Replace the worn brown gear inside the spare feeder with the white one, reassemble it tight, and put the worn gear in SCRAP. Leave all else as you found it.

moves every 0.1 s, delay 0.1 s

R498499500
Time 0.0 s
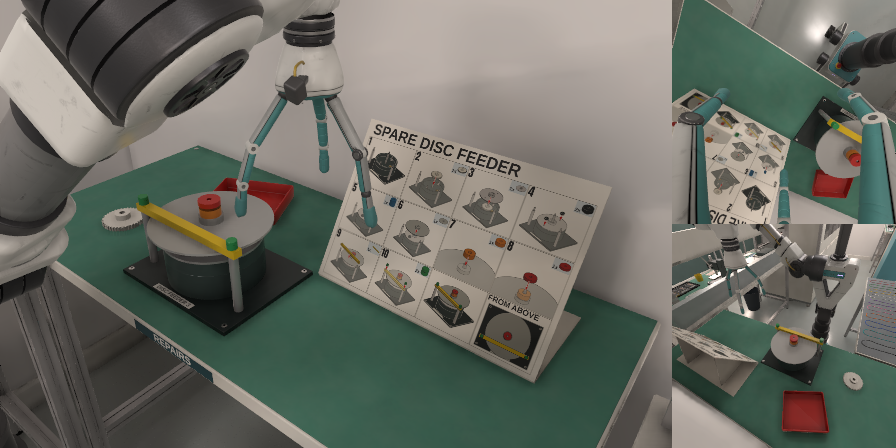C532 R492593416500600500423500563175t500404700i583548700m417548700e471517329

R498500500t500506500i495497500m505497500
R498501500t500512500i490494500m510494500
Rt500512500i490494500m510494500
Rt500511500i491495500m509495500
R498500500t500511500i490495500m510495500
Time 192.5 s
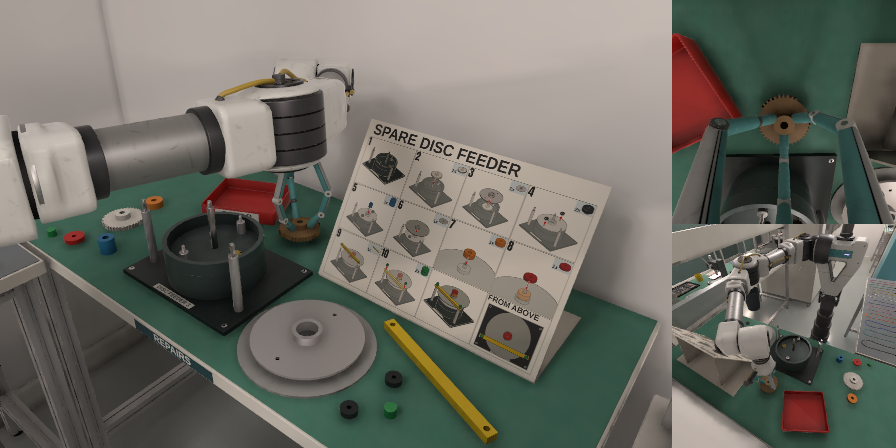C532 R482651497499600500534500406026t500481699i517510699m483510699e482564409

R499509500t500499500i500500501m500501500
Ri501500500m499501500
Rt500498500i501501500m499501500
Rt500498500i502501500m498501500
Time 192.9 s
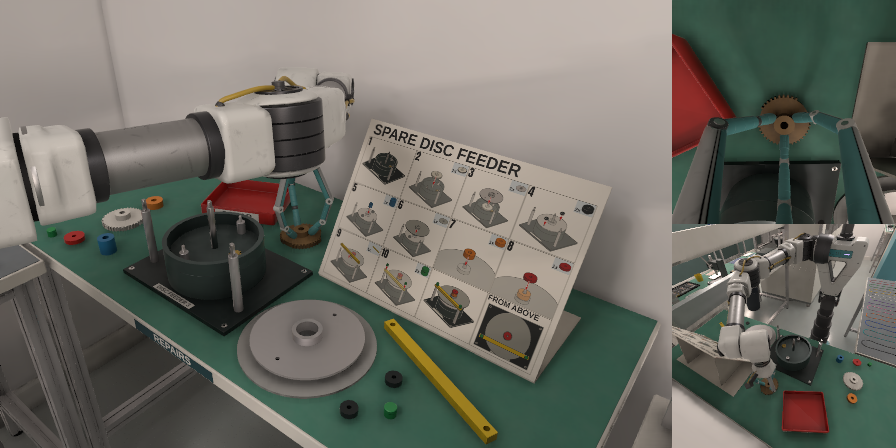C532 R483655498500600500534500406029t500480699i518511699m482511699e482567409

Rt500497500i503502500m497501500
Rt500493500i507504500m493504500
Rt500493500i508505500m492504500
Rt500494500i508504500m492504500
R498495499t500496501i505503501m495502501
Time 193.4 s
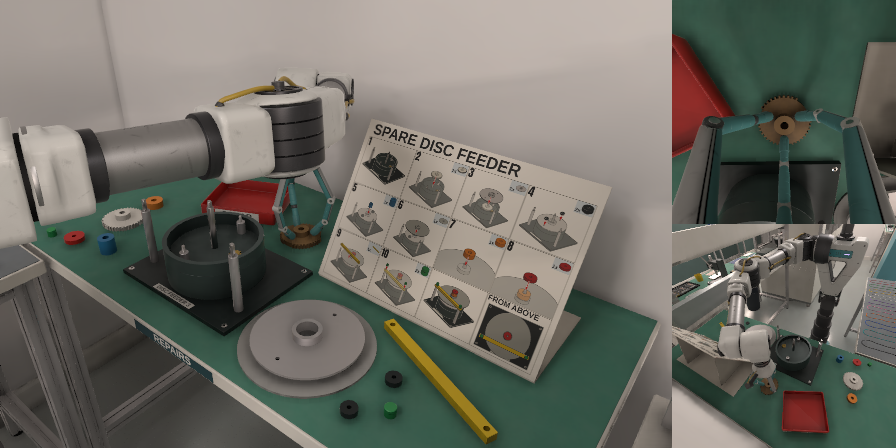C532 R483655498500600500534500406039t500474699i522513699m478513699e482567409

R498484499t500498500i502501501
R493473500t500503500i497498500m503498500
R484465502t500508498i490494498m510495498
R469466503t500501500i497498500m503499500
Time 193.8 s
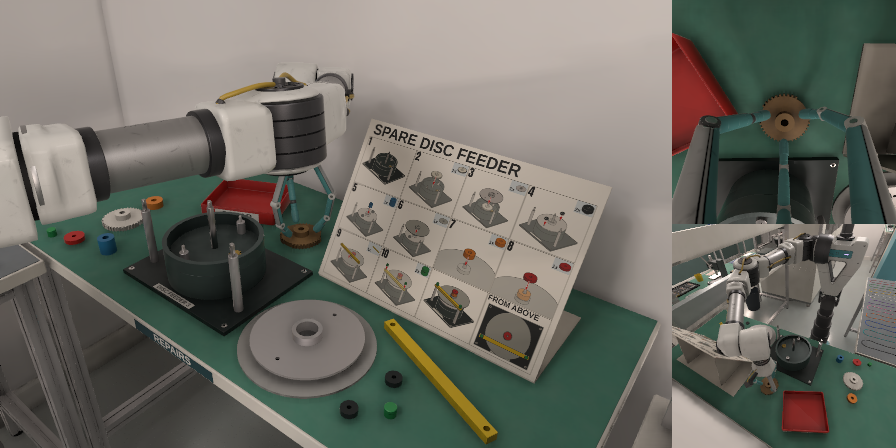C532 R482651498500600501534501406050t500470699i528516700m472516700e482565408

R452472506e493483510
R439479507
R431484509
R428490509
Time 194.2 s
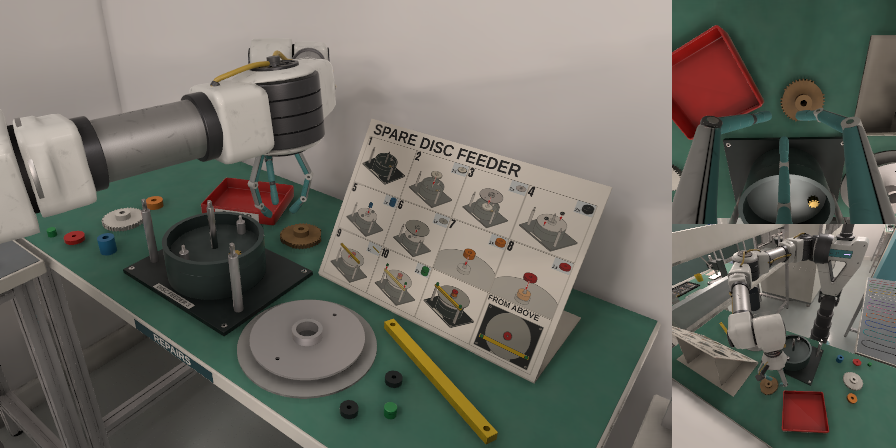C532 R469641499500600501534501406043t500472699i524514699m476514699e481559411

R427495509
R427499509
R427503509
R427505509
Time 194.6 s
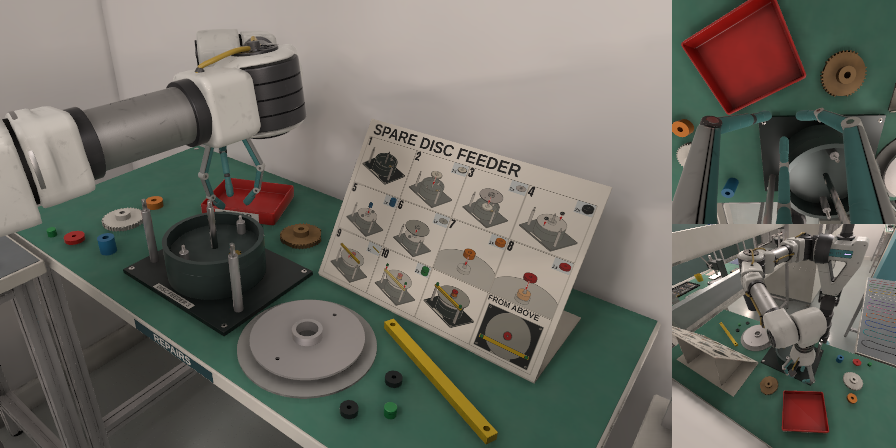C532 R446639503500600500534500406044t500471699i524514700m476514699e474557419

R427507509
R427507508
R427507508
R429507508
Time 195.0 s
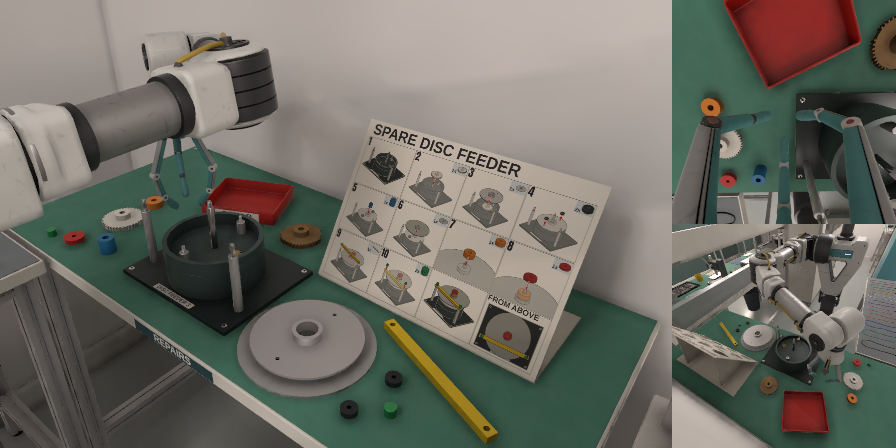C532 R422642506500600500534500406044t500471699i524514700m476514699e464558429

R432507508
R439506507
R448505506
R459504505
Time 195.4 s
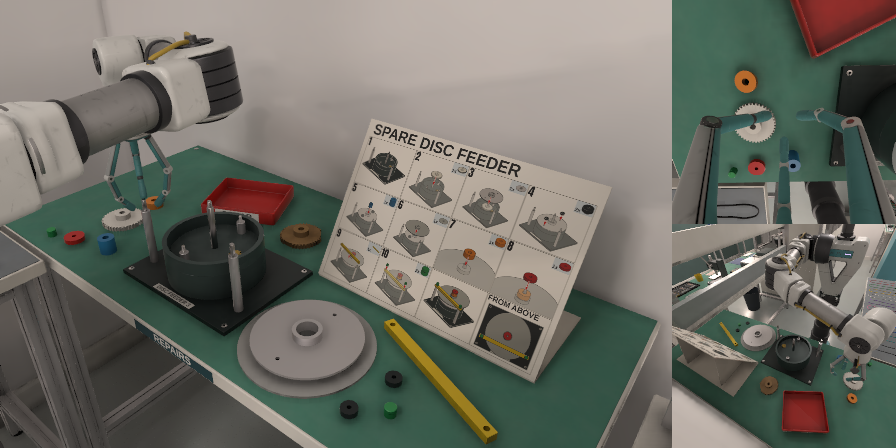C532 R399644509500600500534500406044t500471699i524514700m476514699e451560438

R470503503
R480502502
hold
R496501500
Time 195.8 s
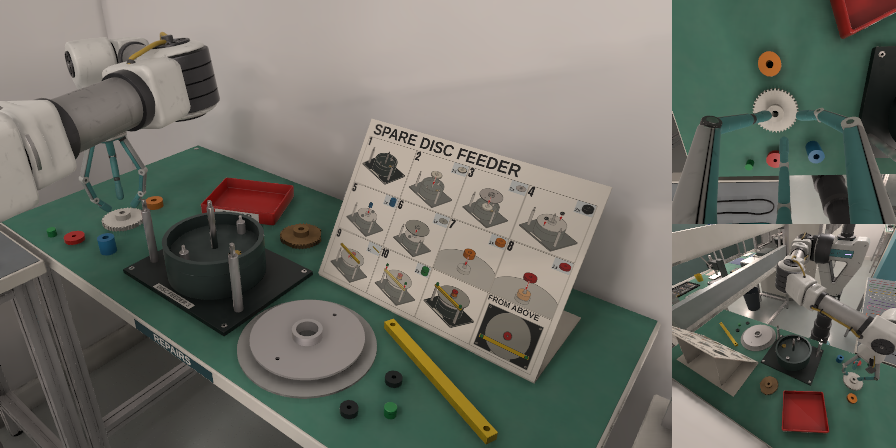C532 R388646511500600500534500406044t500471699i524514700m476514699e444561442

hold
hold
hold
hold
